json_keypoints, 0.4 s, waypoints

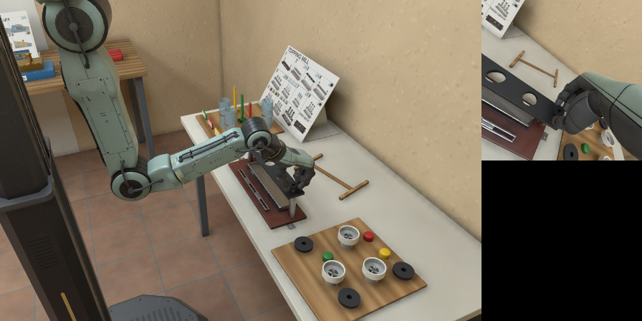R 567 -68 143, 5 0 -100, 100 -3 5, 22, tips 20 35 149, 31 77 150, 8 74 149, -14 52 67. Base. Camera 54 -868 898, 32 75 -58, 92 -40 -2
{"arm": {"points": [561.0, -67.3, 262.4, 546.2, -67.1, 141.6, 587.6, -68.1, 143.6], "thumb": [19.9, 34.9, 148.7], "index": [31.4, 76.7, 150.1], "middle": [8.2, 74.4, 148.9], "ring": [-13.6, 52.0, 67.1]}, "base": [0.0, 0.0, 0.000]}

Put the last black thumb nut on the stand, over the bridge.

{"arm": {"points": [560.8, -67.4, 257.4, 553.3, -67.4, 136.9, 580.3, -68.1, 138.2], "thumb": [21.4, 44.2, 146.6], "index": [30.5, 71.3, 149.1], "middle": [8.1, 71.2, 147.6], "ring": [-13.6, 52.0, 67.0]}, "base": [0.0, 0.0, -0.001]}
